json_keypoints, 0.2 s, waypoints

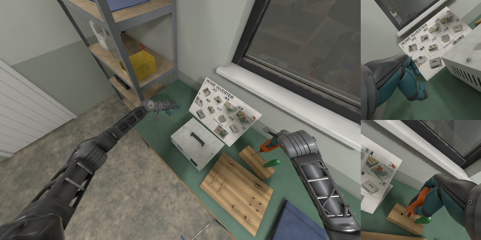R 517 -379 266, 0 0 -100, 74 -68 0, 36, tips 16 21 124, 20 72 125, 4 72 125, -13 70 121. L 695 144 139, 23 -25 -94, -62 71 -34, 14, tips 17 -26 106, 17 -68 107, 6 -43 74, -10 -40 66. Base. Head 11 59. Camera 226 14 826, 51 10 -86, 20 -98 0
{"right": {"points": [516.2, -378.9, 385.8, 496.0, -360.5, 265.7, 537.0, -398.0, 265.9], "thumb": [16.2, 21.3, 124.2], "index": [20.1, 71.9, 125.2], "middle": [3.6, 71.8, 125.2], "ring": [-12.6, 70.1, 121.4]}, "left": {"points": [667.9, 174.7, 251.5, 684.3, 156.4, 132.8, 705.7, 132.0, 144.5], "thumb": [17.1, -26.1, 106.1], "index": [17.3, -67.7, 107.3], "middle": [6.2, -43.3, 74.2], "ring": [-9.9, -40.1, 65.7]}, "base": [0.0, 0.0, 0.000], "head": [0.199, 1.028]}

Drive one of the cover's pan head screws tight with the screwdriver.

{"right": {"points": [517.8, -374.0, 400.3, 502.8, -361.0, 280.2, 533.4, -387.6, 280.4], "thumb": [18.1, 61.0, 108.2], "index": [19.9, 47.9, 117.3], "middle": [4.2, 59.0, 121.3], "ring": [-11.7, 64.4, 119.7]}, "left": {"points": [668.3, 174.4, 251.6, 684.7, 156.1, 133.0, 706.1, 131.8, 144.7], "thumb": [16.7, -26.2, 106.2], "index": [16.8, -68.2, 107.1], "middle": [6.1, -43.4, 74.3], "ring": [-9.8, -40.2, 65.3]}, "base": [0.1, -0.1, 0.000], "head": [0.200, 1.028]}
